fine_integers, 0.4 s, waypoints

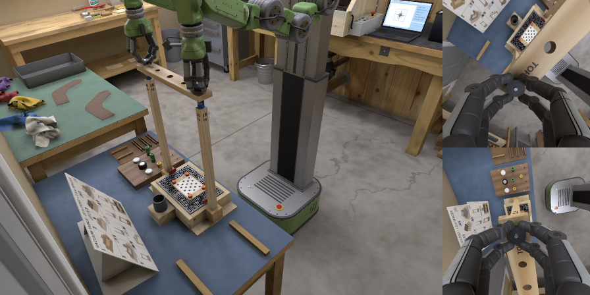R 682 -117 1264, 0 0 -100, -99 15 0, 5, tips 19 -10 146, 18 10 145, -18 11 145, -18 -11 145. L 681 207 1264, 0 0 -100, -79 -62 0, 6, tips 19 10 146, 18 -13 146, -18 -12 146, -18 11 145. Base. Camera 1172 916 1663, -50 -63 -60, -75 65 -6
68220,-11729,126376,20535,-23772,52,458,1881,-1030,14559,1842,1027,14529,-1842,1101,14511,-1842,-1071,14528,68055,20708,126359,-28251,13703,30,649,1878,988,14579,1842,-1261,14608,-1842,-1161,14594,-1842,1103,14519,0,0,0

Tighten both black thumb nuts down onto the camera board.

68235,-11771,126438,7936,-30404,29,469,1861,-981,14577,1892,1126,14573,-1792,1216,14554,-1792,-1068,14549,68060,20655,126406,-19277,24809,30,790,1862,1142,14601,1842,-1273,14519,-1842,-1169,14506,-1842,1221,14594,-35,9,2
